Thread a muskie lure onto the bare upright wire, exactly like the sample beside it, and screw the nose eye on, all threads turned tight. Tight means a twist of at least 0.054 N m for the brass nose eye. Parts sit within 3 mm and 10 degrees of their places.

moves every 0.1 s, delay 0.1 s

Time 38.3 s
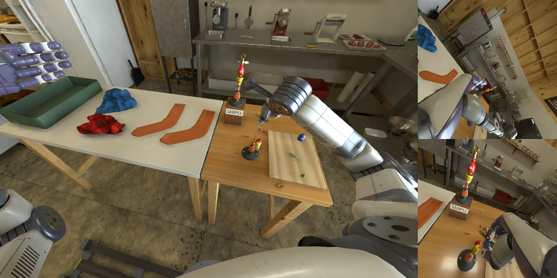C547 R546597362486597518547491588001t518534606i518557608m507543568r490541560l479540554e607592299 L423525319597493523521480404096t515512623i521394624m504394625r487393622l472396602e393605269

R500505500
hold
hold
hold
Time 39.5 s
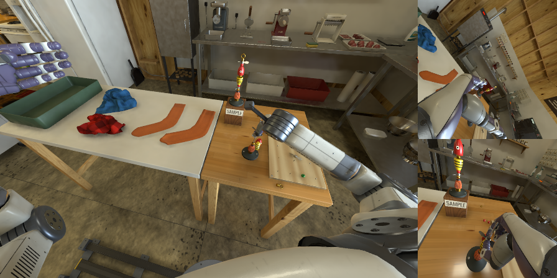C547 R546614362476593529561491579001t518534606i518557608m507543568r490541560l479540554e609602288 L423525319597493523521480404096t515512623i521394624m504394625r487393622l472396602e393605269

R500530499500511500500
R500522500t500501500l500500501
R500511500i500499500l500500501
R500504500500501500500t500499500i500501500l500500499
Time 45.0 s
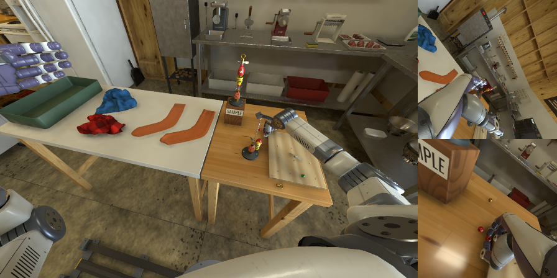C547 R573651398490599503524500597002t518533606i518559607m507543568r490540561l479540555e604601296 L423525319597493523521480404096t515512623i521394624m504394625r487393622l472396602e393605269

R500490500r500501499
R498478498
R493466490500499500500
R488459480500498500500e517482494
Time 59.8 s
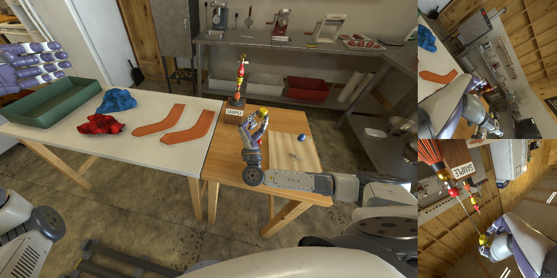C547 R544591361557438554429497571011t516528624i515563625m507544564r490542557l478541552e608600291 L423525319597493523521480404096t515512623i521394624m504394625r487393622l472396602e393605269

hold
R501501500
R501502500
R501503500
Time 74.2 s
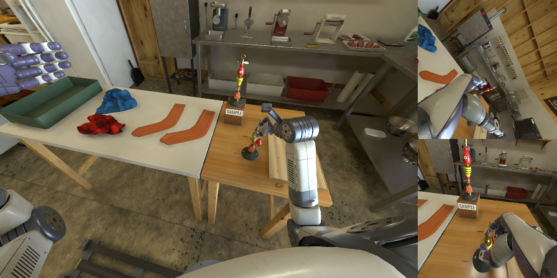C547 R546614363457586527546495589021t518521619i516570623m506544569r490541561l479540555e569635273 L423525319597493523521480404096t515512623i521394624m504394625r487393622l472396602e393606269

Rt500479501i501521498r500500502l500499504
Rt502490499i502509498r500500502l500500502
Rt500494499r500500502l500500501
hold
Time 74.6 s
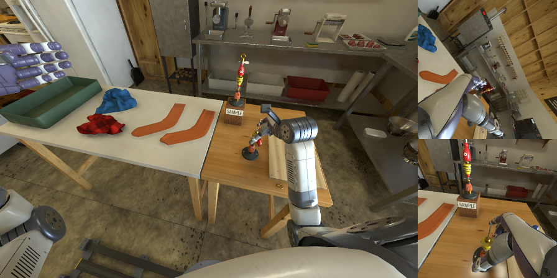C547 R546615362457586526545496589069t516490624i515605624m507544574r490541564l479539559e569635272 L423525319597493523521480404096t515512623i521394624m504394625r487393622l472396602e393605269

R502498499t500509501i500494502r500499502
R510488495t500516501i500488501
R519479493500501501500t500514501i500488501
R527486500501501504500t500511500i500490500
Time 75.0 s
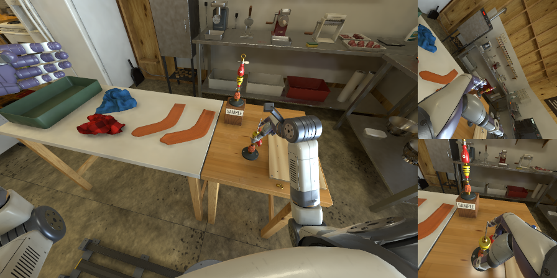C547 R548612361457586526546496589053t516501625i515594626m507544575r490540566l479539559e570635273 L423525319597493523521480404096t515512623i521394624m504394625r487393622l472396602e393605268

R531503511502501507500t500512500i500490500
R531523520503502509500t500513500i500490500
R530536522503502510500t500510500i500491500
R526544520503502509500t500502500i500491500
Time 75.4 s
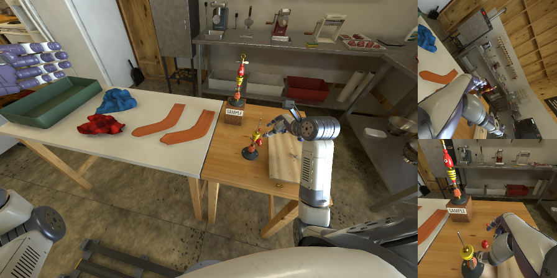C547 R559613365450582529547498588035t515513625i515583626m507544575r490540566l479539559e573635272 L423525319597493523521480404096t515512623i521394624m504394625r487393622l472396602e393605269

R521546517502502507500t500501500i500495500
R509541513t500498499i500498499
R500532509501501502500t500505499i500494499m500500498r500500498l500500499
R496518504t500499500i500499500m499500500r501500500l501500500
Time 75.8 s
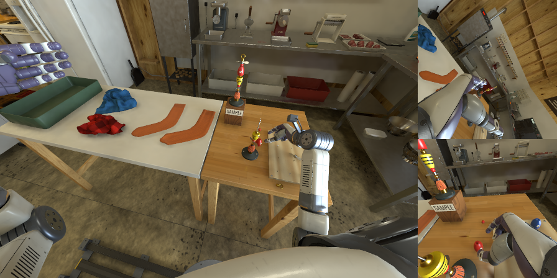C547 R567631372443576532549501587028t515517625i515575626m507544575r490540566l479539559e570637265 L423525319597493523521480404096t515512623i521394624m504394625r487393622l472396602e393605269

R498507501t500504500i500496500m500500499r500500499
Rt500501500i500502500m500500501r500500501l500500501
hold
hold
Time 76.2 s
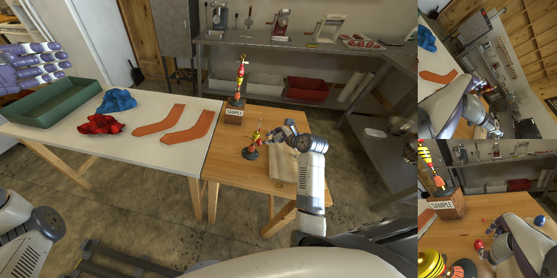C547 R566635373442575532549500587023t516520624i515573625m506544574r490540566l479539559e569638264 L423525319597493523521480404096t515512623i521394624m504394625r487393622l472396602e393605269

R497505502
R492512504
R489518506
R489519506e495502497
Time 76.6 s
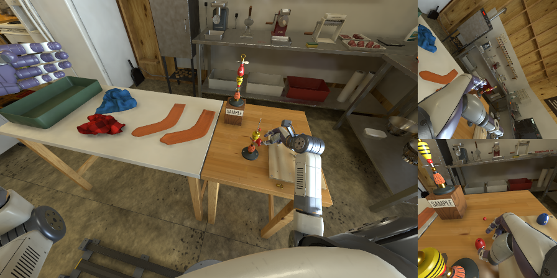C547 R564637374442575532549501587024t516520624i515574625m506544574r490540566l478539560e567638264 L423525319597493523521480404096t515512623i521394624m504394625r487393622l472396602e393605269

R490517505e502501495
R494514503e507500495
R497509502e506499496
hold
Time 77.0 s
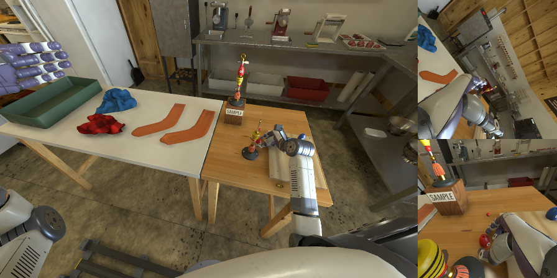C547 R561644376442575532549500587024t516520624i515574625m506544574r490540566l478539560e567638262 L423525319597493523521480404096t515512623i521394624m504394625r487393622l472396602e393605269

hold
Ri500499500
Rt500504500i500496500
hold
Ri500496500
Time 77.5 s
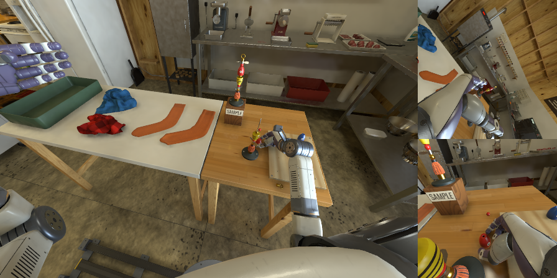C547 R560645376442575533549500587021t516522624i515572625m506544574r490540566l478539560e568638262 L423525319597493523521480404096t515512623i521394624m504394625r487393622l472396602e393605269

Rt499503500i499496500
Rt499503500i499496500
Rt500503500i500495500
Rt500503500i500495500
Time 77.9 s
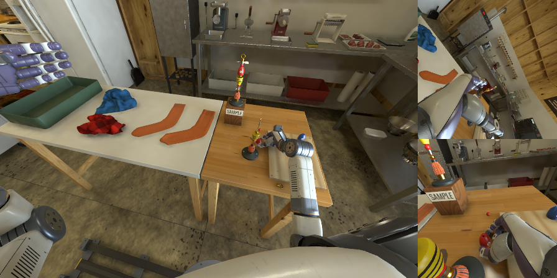C547 R560645376442575532549500587016t515525624i515568625m506544574r490540566l478539560e568638262 L423525319597493523521480404096t515512623i521394624m504394625r487393622l472396602e393605269

Rt500504500i500497500
Rt500503499i500496499m500500499r500500499l501500499
Rt500506499i501493498m500500497r500500497l501500497
hold
Rt501508498i501492498m500500497r500500497l501500497
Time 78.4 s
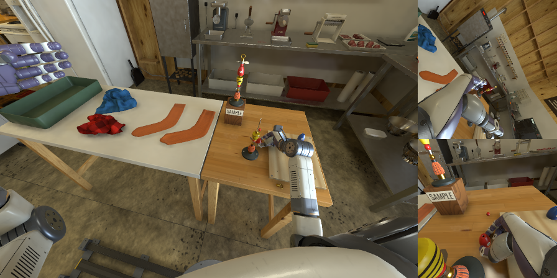C547 R560645376442575532549500587013t515526624i515565625m506544572r490540564l479539558e568638262 L423525319597493523521480404096t515512623i521394624m504394625r487393622l472396602e393605269

Rm500500497r500500497
Rm500500497r500500497l500500498
Rt501507499m500500497r500500497l500500498
R500497500
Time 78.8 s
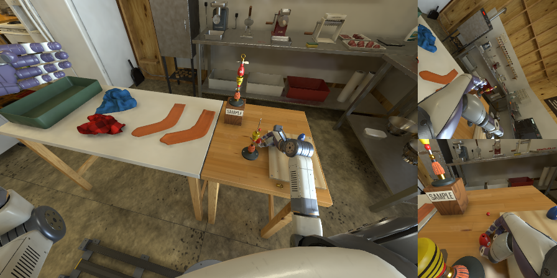C547 R560645376442575532549500587013t515527624i515565625m507544569r490540561l479539555e568638262 L423525319597493523521480404096t515512623i521394624m504394625r487393622l472396602e393605269

R499487499m500500497r500501498l500501498
R499475499
R498461496
R497451493m500500498r499501499l500501499
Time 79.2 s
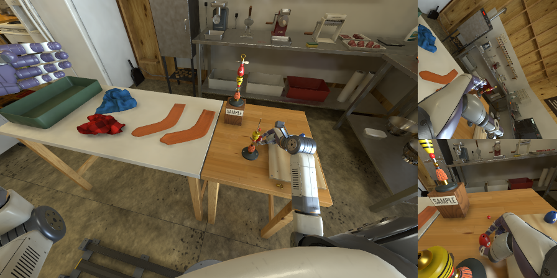C547 R560640376442575533550500587013t515526624i515565625m507544566r490541559l479540553e569638263 L423525319597493523521480404096t515512623i521394624m504394625r487393622l472396602e393605269

R495444490
R494442489
R493442487
R493443486
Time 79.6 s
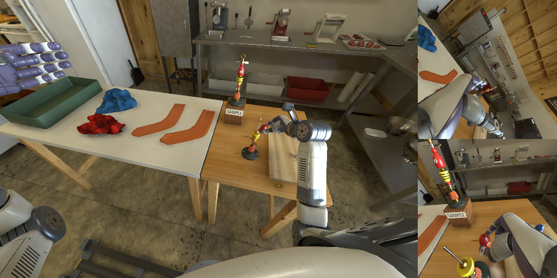C547 R558616372443575533550500587013t515526624i515565625m507544564r490542558l478541552e572635270 L423525319597493523521480404096t515512623i521394624m504394625r487393622l472396602e393605269

R492443484
R491446482
R488455481
R485467482e509485522
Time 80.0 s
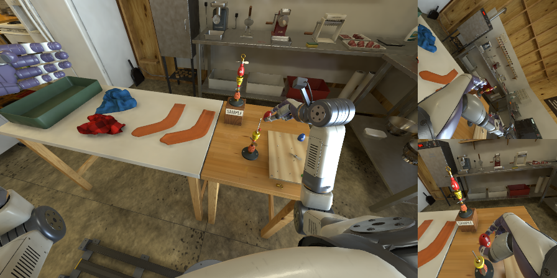C547 R555596366443575533550500587013t515526624i515565625m507544564r490542558l478541552e575629283 L423525319597493523521480404096t515512623i521394624m504394625r487393622l472396602e393605269

R481487489e511491508
R482503497e506499498
R488507501
hold
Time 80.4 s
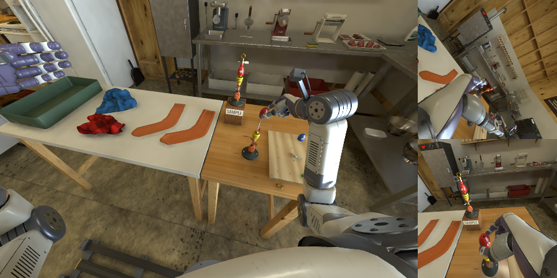C547 R548588361443575533550500587013t515526624i515565625m507544564r490542558l478541552e578626287 L423525319597493523521480404096t515512623i521394624m504394625r487393622l472396602e393605269

hold
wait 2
R501501500
R501503500
R501504500
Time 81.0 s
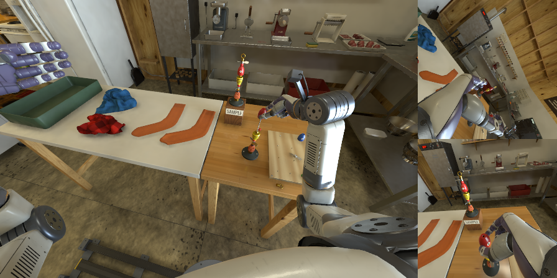C547 R547589361442575533550500587013t515526624i515565625m507544564r490542558l478541552e578626287 L423525319597493523521480404096t515512623i521394624m504394625r487393622l472396602e393605269

R500505500
R500505500
R500505500
R500505500
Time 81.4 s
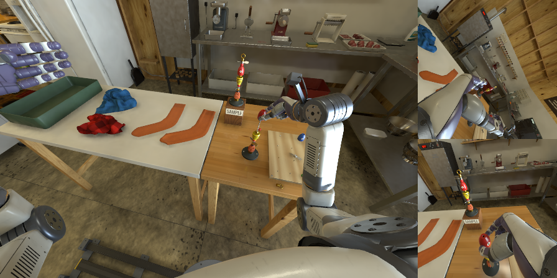C547 R547591361442575533550500587013t515526624i515565625m507544564r490542558l478541552e578627285 L423525319597493523521480404096t515512623i521394624m504394625r487393622l472396602e393605269

R500505500
R500503500
hold
hold
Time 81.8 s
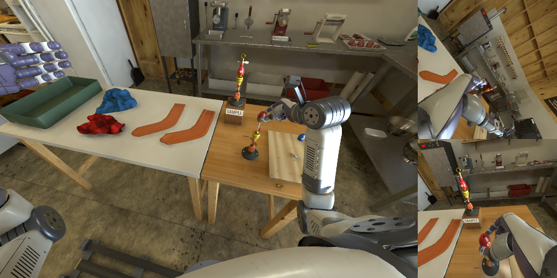C547 R547593361442575533550500587013t515526624i515565625m507544564r490542558l478541552e577628283 L423525319597493523521480404096t515512623i521394624m504394625r487393622l472396602e393605269

R500509500
R500518500
R500526500
R500528500
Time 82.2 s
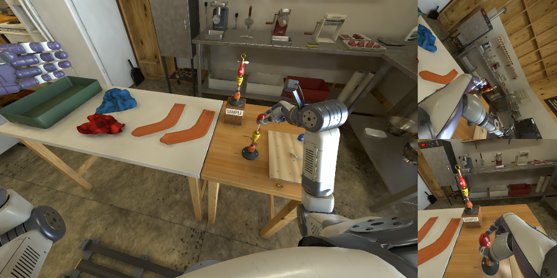C547 R547596361442575532549500587013t515526624i515565625m507544564r490542558l478541552e577630280 L423525319597493523521480404096t515512623i521394624m504394625r487393622l472396602e393605269

R500525500
R500517500
R500509500
hold
